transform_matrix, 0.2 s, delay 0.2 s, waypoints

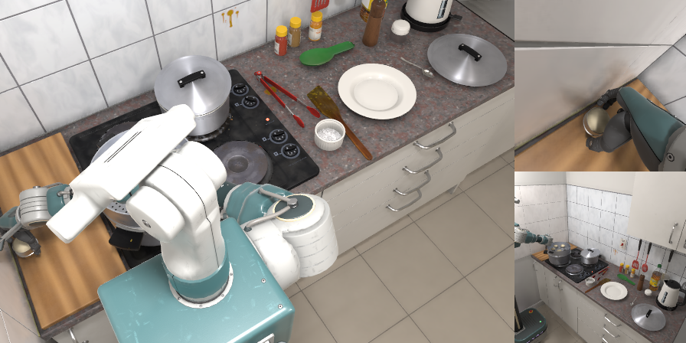R 568 284 36, -8 13 -99, 87 50 0, 67, tips 15 6 124, 24 88 125, 6 88 125, -10 40 66, -22 39 59. Base. Camera -178 56 1084, 49 -30 -82, -52 -85 -1
matrix: -0.494 0.866 -0.082 0.568 0.855 0.501 0.135 0.284 0.158 -0.004 -0.987 0.036; gripper: 0.067; thumb: 0.015 0.006 0.124; index: 0.024 0.088 0.125; middle: 0.006 0.088 0.125; ring: -0.010 0.040 0.066; little: -0.022 0.039 0.059
base: 0.000 0.000 0.000

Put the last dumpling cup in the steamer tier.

matrix: -0.495 0.866 -0.072 0.569 0.856 0.501 0.131 0.285 0.150 0.003 -0.989 0.036; gripper: 0.052; thumb: 0.015 0.014 0.124; index: 0.024 0.078 0.125; middle: 0.007 0.079 0.125; little: -0.021 0.039 0.059
base: 0.000 0.000 -0.001
